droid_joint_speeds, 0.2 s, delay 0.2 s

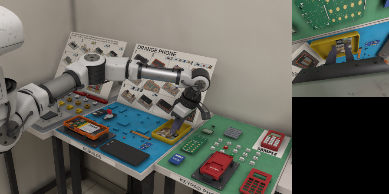R joints -10 100 98 72 -94 -103 30, 797 -197 38, -1 33 -94, -100 0 1, 25. Torso joints 553. Base. Camera -25 -634 550, 75 53 -39, 59 -81 3

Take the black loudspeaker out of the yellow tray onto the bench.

[0.00, 0.00, 0.00, 0.00, 0.00, 0.00, 0.00, 0.77, 0.000, 0.000, 0.000, 0.00]
